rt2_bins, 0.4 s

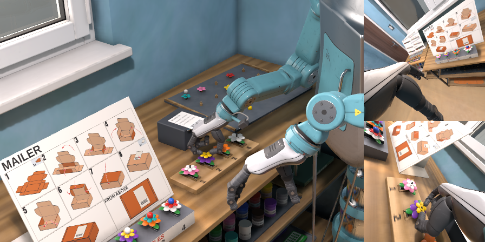R 433 -169 47, 0 0 -100, 98 -18 0, 10, tips 17 29 106, 18 63 109, 6 44 64. L 408 387 293, 0 1 -100, -99 12 0, 96, tips 15 12 123, 21 -106 124, 4 -106 125. Base. Camera 654 1257 971, -9 -87 -49, -99 13 -4

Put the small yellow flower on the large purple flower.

0 128 128 125 128 128 128 255 128 128 128 128 128 128 128 128 128 128 128 128 128 128 128 0 128 128 128 128 128 128 128 128 128 128 128 128
